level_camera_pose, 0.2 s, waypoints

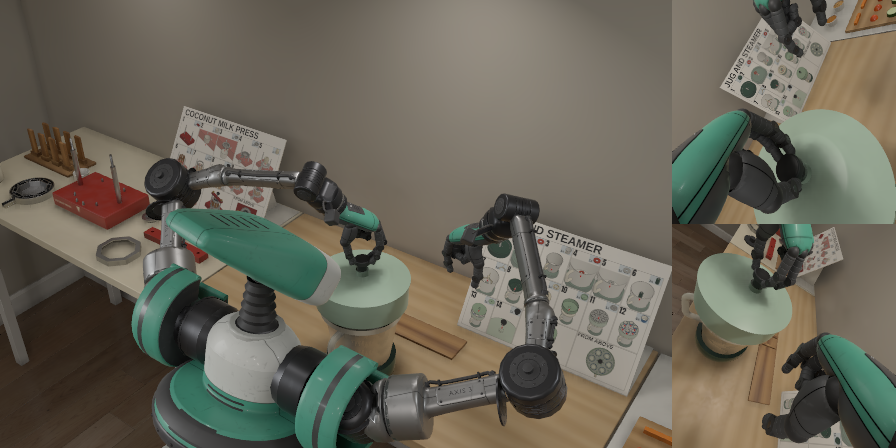R 240 921 1246, 1 100 -1, -61 1 80, 35, tips 15 12 125, 15 81 126, 6 44 74, -10 40 66, -21 39 60. L 42 934 1328, 0 100 1, -97 0 -24, 26, tips 15 -25 124, 25 -65 125, 6 -66 125, -10 -43 56, -22 -42 51. Base. Camera 1234, -1 54 84, 100 2 0
R560730562501600499439501580035t500500500i500500500m500500500r500500500l500500500 L510734582500600501403500476026t500500500i500500500m500500500r500500500l500500500 B500500500

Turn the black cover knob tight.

R560730562500600499439501580035m500500499 L511734582500600500402500478011t502471490i498514496m500513495l501500501
